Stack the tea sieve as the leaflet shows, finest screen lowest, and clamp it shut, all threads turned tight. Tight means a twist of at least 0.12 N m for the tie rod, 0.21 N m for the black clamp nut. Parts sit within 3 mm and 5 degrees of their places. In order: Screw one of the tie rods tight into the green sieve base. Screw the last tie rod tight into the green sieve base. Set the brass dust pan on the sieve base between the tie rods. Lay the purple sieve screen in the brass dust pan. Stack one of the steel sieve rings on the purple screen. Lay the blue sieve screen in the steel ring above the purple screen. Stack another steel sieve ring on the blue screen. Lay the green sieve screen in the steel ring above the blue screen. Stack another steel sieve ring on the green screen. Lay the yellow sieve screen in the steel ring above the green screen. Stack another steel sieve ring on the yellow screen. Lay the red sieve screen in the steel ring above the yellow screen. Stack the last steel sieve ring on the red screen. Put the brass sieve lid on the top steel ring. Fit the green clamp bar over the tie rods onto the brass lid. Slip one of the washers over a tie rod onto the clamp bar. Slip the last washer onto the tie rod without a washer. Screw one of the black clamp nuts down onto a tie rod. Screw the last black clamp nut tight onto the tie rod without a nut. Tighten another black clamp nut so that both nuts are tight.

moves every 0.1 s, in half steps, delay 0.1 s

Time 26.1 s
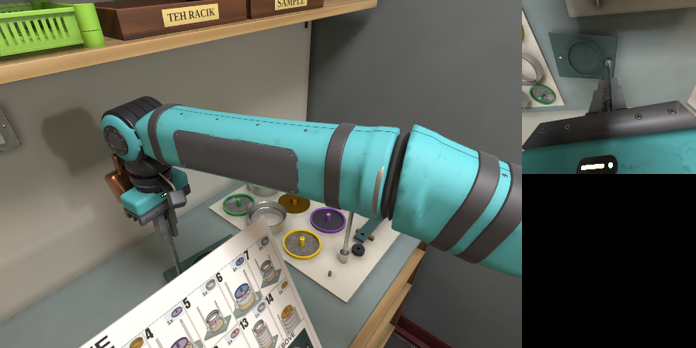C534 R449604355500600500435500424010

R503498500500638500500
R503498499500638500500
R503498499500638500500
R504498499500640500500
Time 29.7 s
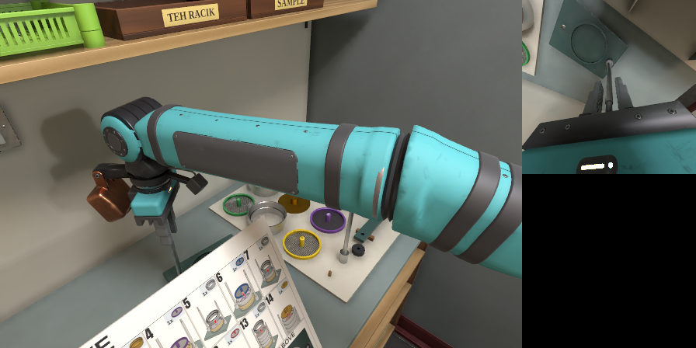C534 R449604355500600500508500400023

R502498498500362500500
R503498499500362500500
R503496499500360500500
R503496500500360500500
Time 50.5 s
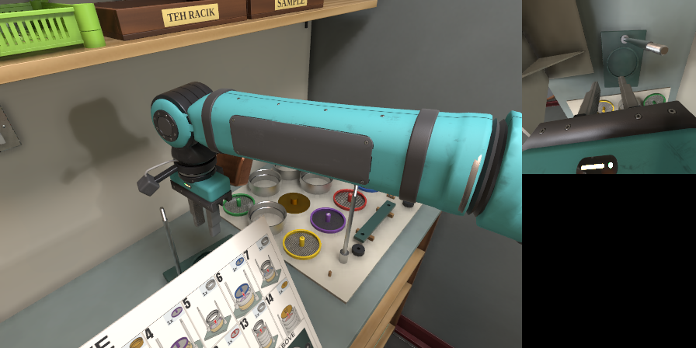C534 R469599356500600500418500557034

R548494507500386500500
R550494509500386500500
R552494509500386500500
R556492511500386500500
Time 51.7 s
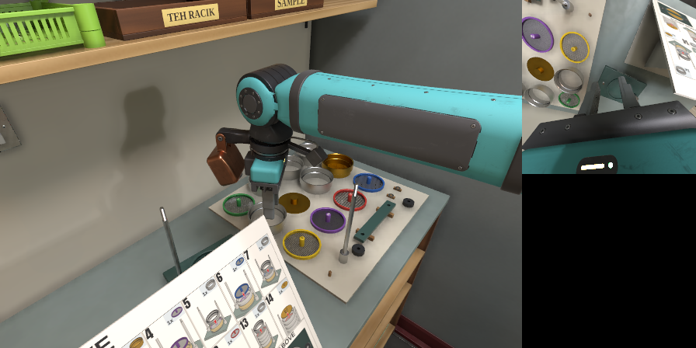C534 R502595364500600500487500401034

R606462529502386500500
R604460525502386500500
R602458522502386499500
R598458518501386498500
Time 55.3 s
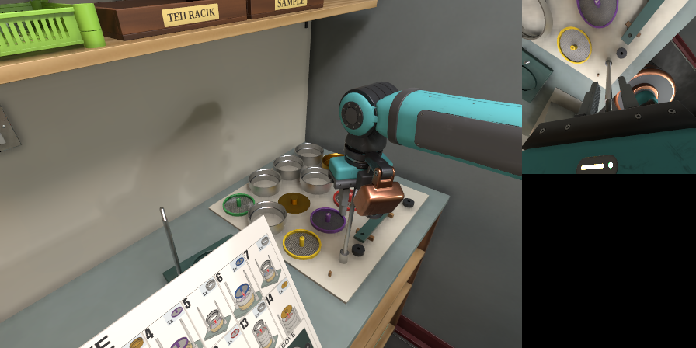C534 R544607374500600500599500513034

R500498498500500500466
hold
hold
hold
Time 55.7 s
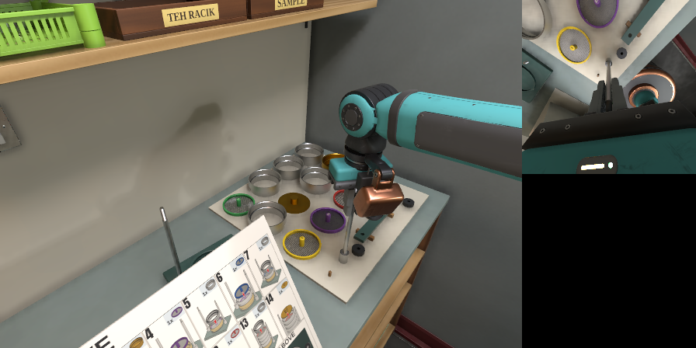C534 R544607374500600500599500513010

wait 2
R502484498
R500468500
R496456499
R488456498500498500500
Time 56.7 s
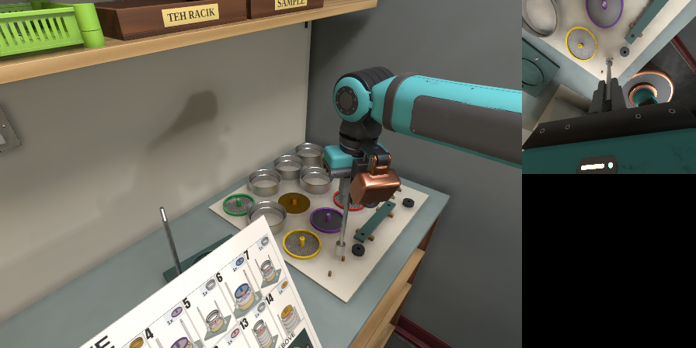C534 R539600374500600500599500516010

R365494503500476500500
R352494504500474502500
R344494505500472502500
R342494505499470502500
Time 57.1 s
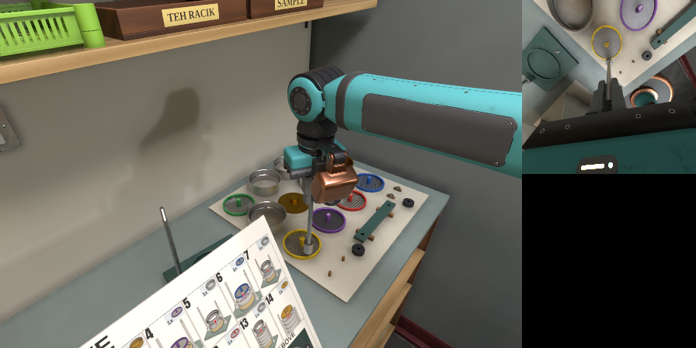C534 R518599375501600500596499528010

R348494505500472500500
R357494504502474501500
R376494504501476503500
R394496504501480503500
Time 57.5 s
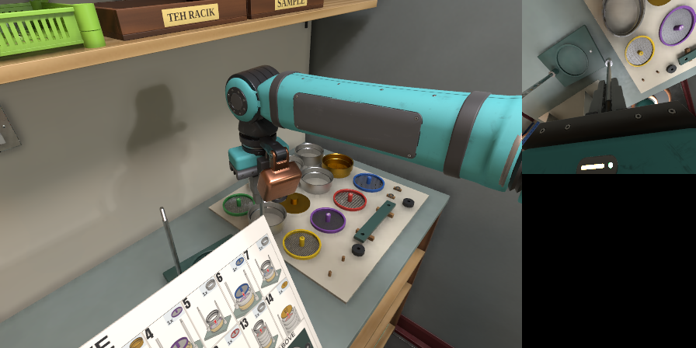C534 R492598376501600500590499544010

R421496503499484502500
R446496501500490500500
R471494501
hold
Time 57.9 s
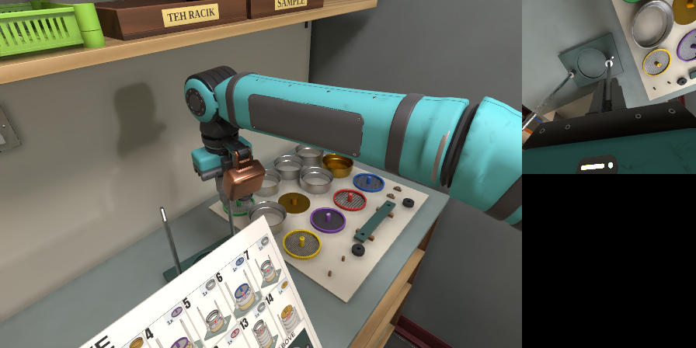C534 R476598377501600500585499553010

hold
R503496499
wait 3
R504496500
hold
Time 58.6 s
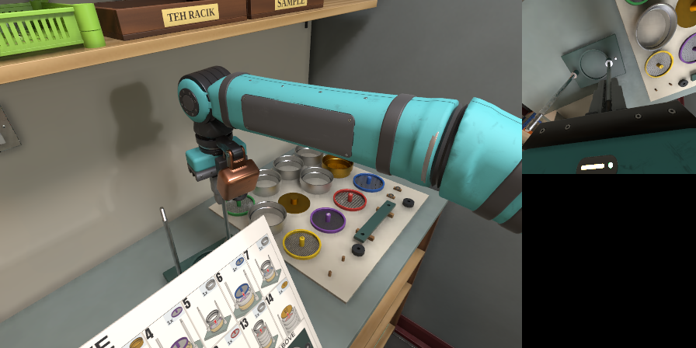C534 R474598377501600501584499554010

R504494500
hold
hold
hold
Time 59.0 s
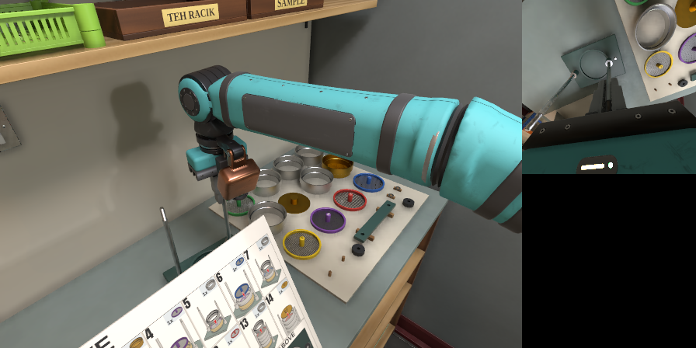C534 R474598377501600501584499554010

R511498505
R521500508
R527500513
R529500514
R521504511
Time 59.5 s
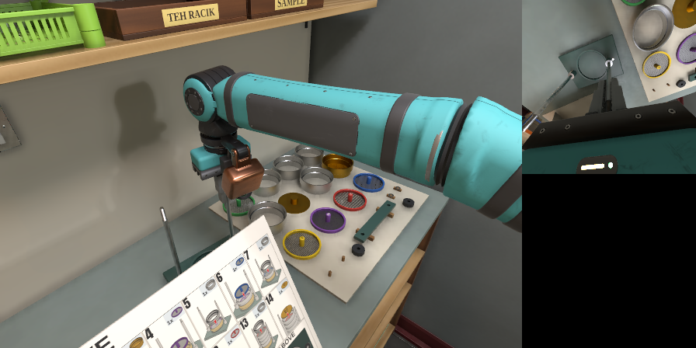C534 R477599378501600501584499554010

R515510507
hold
hold
hold
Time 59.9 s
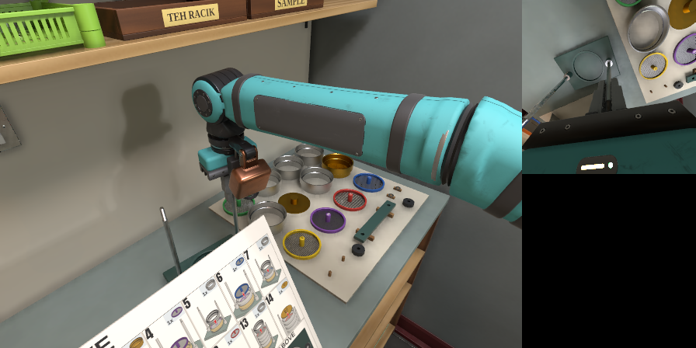C534 R479600380501600501584499554010

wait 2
R501498498
R501500498
R501502498
R503502499
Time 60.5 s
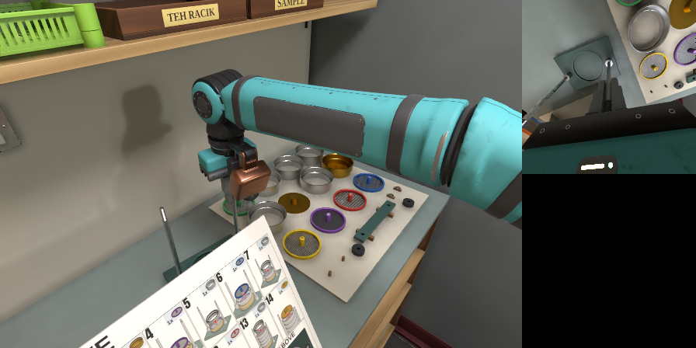C534 R479601380501600501584499554010

R503504499
R503506499
R503506499
R503506499
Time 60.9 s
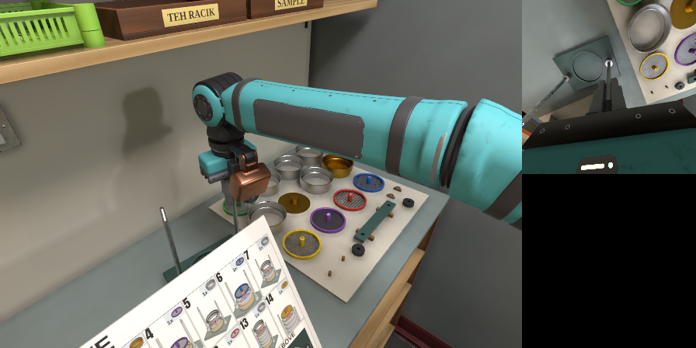C534 R479602380501600501584499554010

R503506499
R503504499
hold
hold
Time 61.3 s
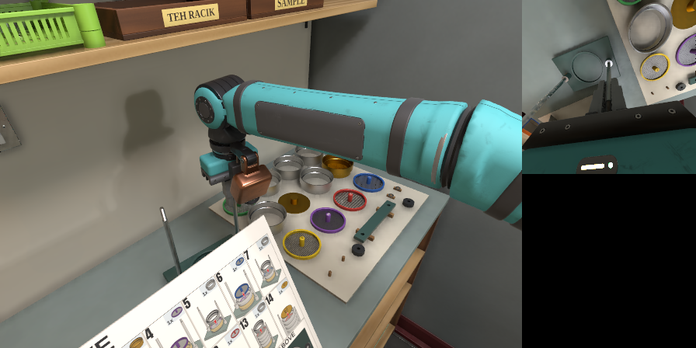C534 R479603380500600500584500554010

R501502498500528500500
R501502498500558500500
R500502500500596500500
R500502500500618500500
R500502500500634500500
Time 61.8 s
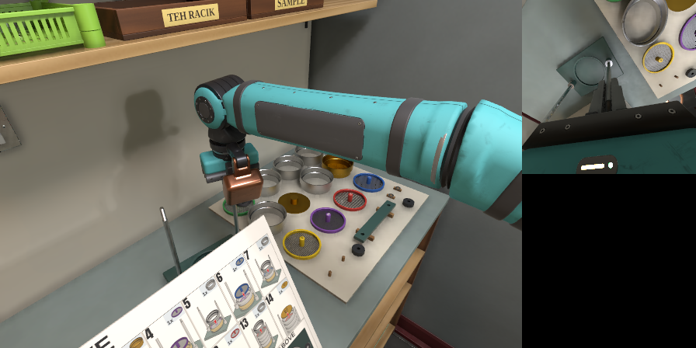C534 R479603380500600500596500529010

R500502500502638500500
R500502500502640502500
R501502502501640502500
R501502502501640502500
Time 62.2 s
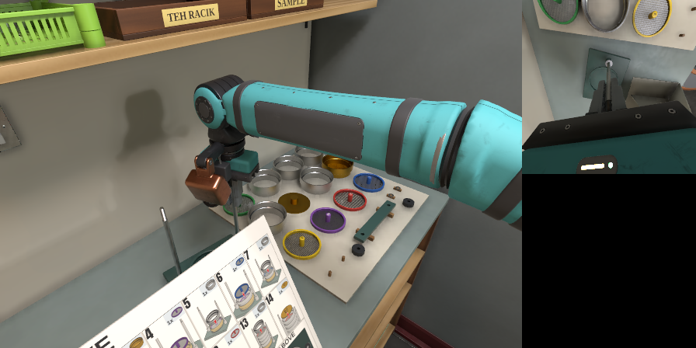C534 R479603380500600500588500452010

R501502502501640502500
R502502501502640501500
R504502502502640501500
R504502501502640500500
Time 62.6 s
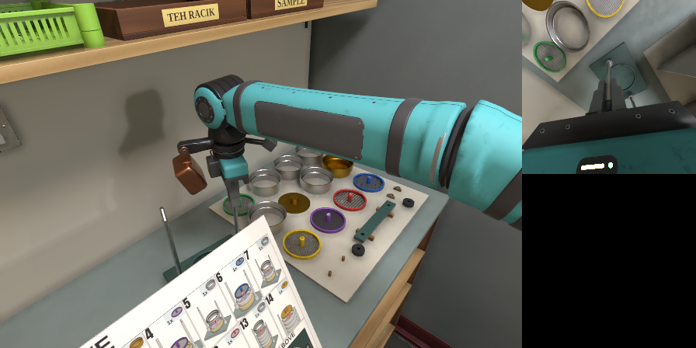C534 R479603380500600500524500403010

R504502502502640500500
R504502501502642502500
R504502500503642501500
R504502499503640501500
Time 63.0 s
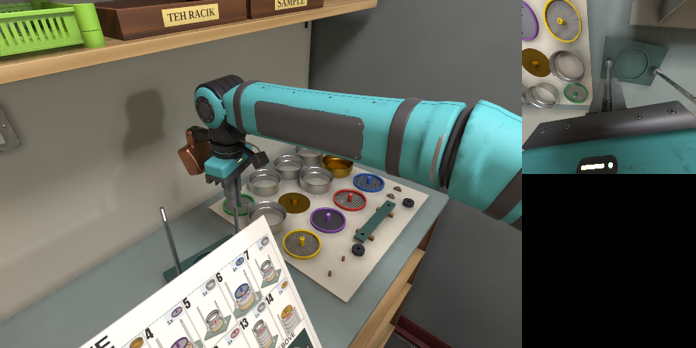C534 R479603380500600500444500417010

R506502500501640501500
R506502499502640501500
R505502498502640501500
R504502499500640500500
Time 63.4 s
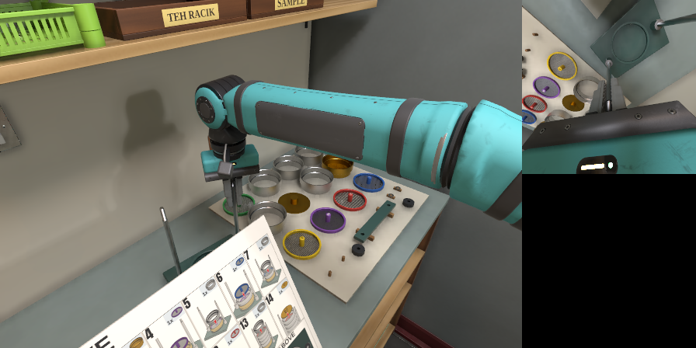C534 R479603380500600500401500485010

R504502498500640500500
R505502497500640500500
R505502497500640500500
R503502498500640500500
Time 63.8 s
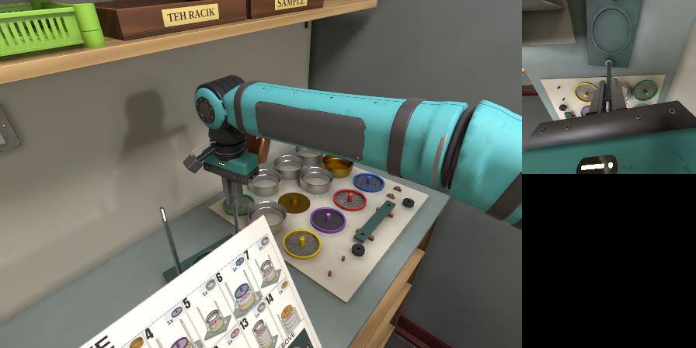C534 R479603380500600500422500562010

R503502497500642500500
R502502496500640500500
R503502497500626500500
R502502498500606500500
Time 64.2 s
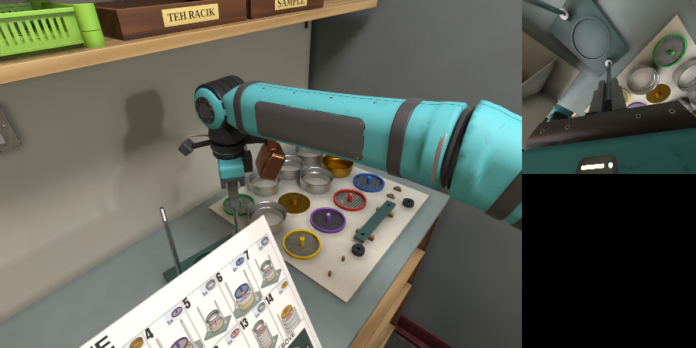C534 R479603380500600500493500600010

R502502498500572500500
hold
hold
hold
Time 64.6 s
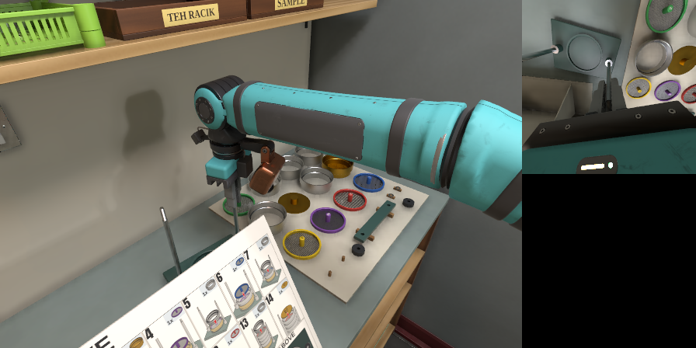C534 R479603380500600500541500591010

hold
R504502498501472502513
R504500500501442502500
R504498500501404502500
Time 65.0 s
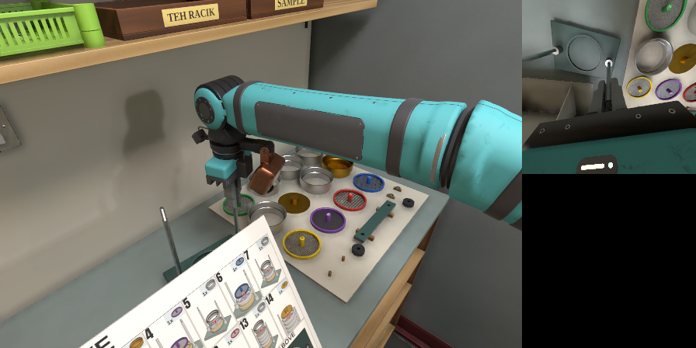C534 R479604380500600500540500592017

R503496501500382500500
R502496500500368500500
R502498498500362500500
R502496499500360500500
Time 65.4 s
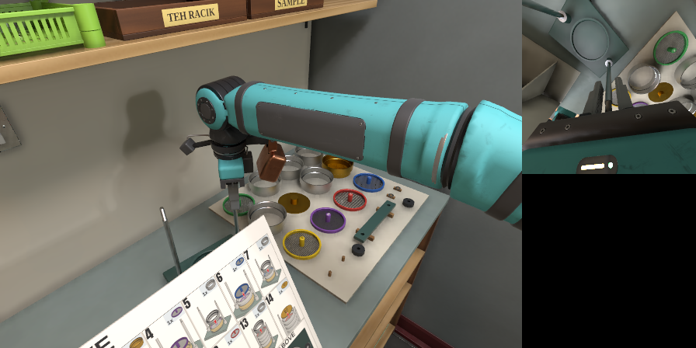C534 R480604380500600500477500597023

R503496499502360501500
R501498498502362501500
R502498499501362502500
R502498499501362502500
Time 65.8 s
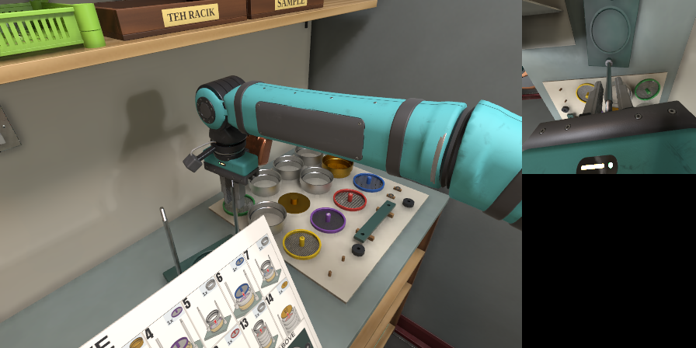C534 R479604380500600500413500549023

R502496499500362500500
R504498500500362500500
R502498498502360500500
R503498499501360503500
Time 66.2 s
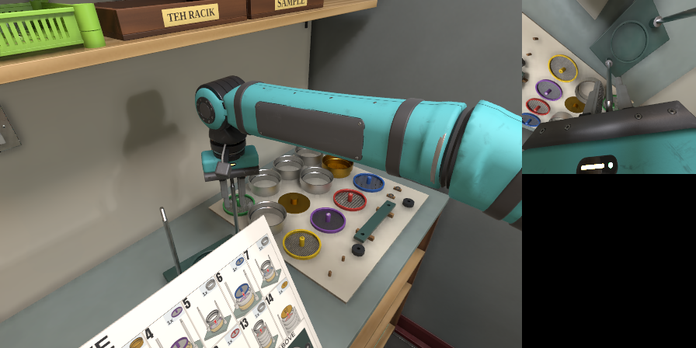C534 R479604380500600500405500469023

R503496499501360503500
R503496500500362500500
R503498500500362500500
R502498499500362500500
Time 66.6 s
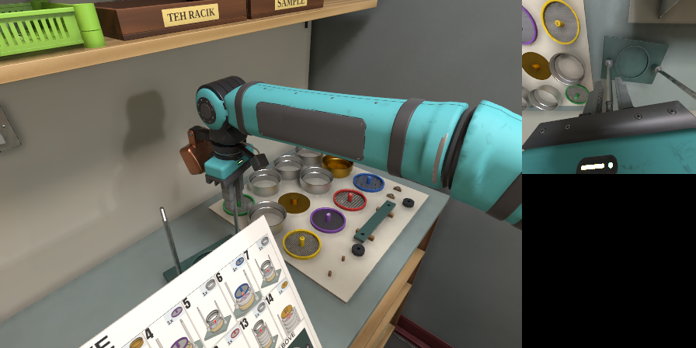C534 R480604380499600500459500409023

R502498500500362500500
R502496500500360500500
R502496498500360500500
R503496499500360500500
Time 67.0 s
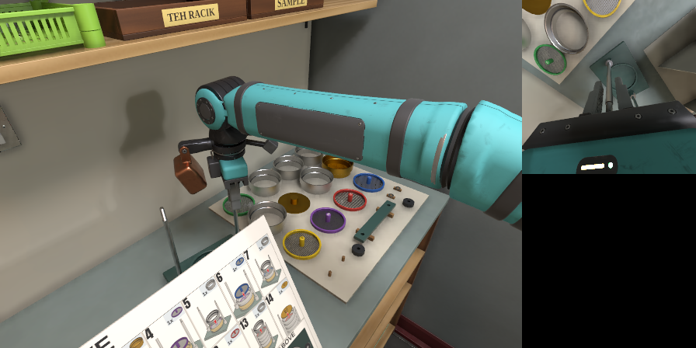C534 R479604380500600500539500408023

R503498500500362500500
R503498500500362500500
R502498499500362500500
R502498499500362500500
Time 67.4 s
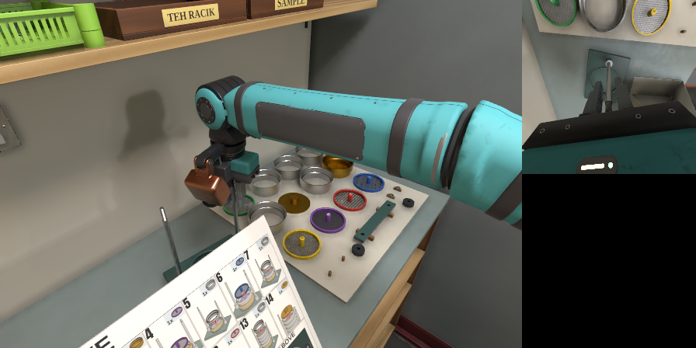C534 R479604380500600500594500466023

R502496498500376500500
R502498498500394500500
R502498499500430500500
hold
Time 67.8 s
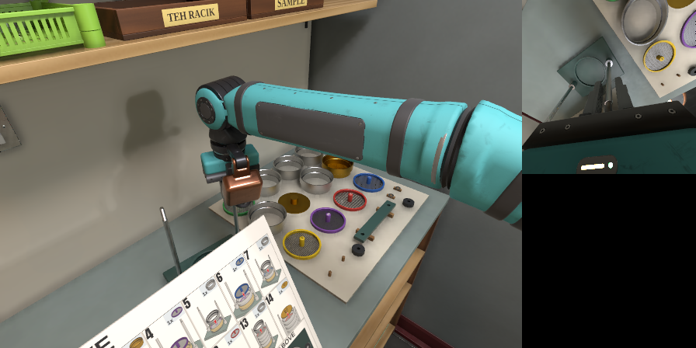C534 R479604380500600500592500540023

hold
R503496499500498500500
hold
hold
hold
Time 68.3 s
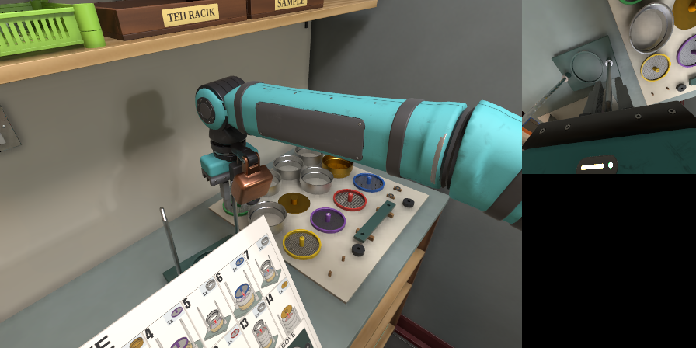C534 R479604380500600500584500554023

R503496499502502501477
hold
hold
hold
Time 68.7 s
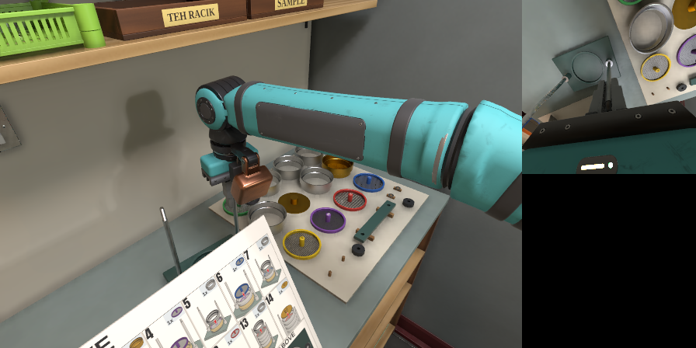C534 R479604380500600500584500554010

R503496499500504500500
R503498499500528500500
R503498499500558500500
R503498499500594500500
R503498499500618500500
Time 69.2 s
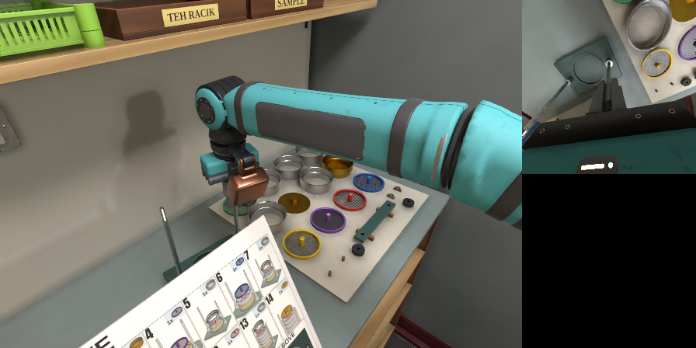C534 R479604380500600500591500542010

R502498499500632500500
R502498500500638502500
R502498500500638502500
R502498499501640502500
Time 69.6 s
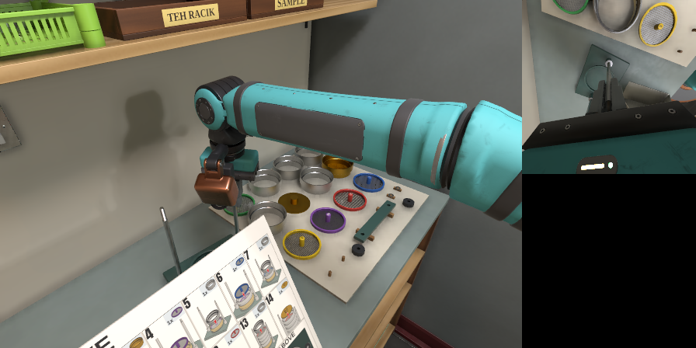C534 R479604380500600500595500470010

R502498499501638502500
R503498500500640503500
R503498500500638503500
R503498499499640502500
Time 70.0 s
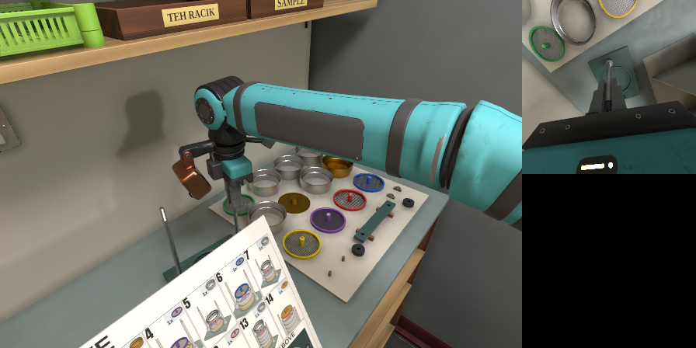C534 R479604380500600500542500409010

R502498498500638502500
R502498500500640502500
R502498500500638502500
R502498499501640502500
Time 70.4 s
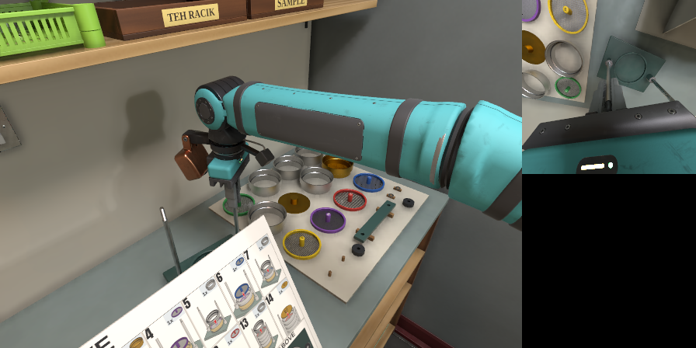C534 R479604380500600500462500408010

R502498499501638502500
R503498500501640501500
R503498499502638501500
R502498501502640501500
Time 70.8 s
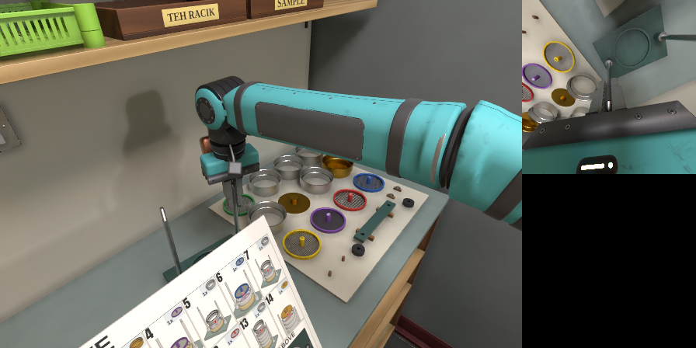C534 R479604380500600500406500466010

R502498500500638500500
R502498500500638500500
R502498499500638500500
R502498499500640500500
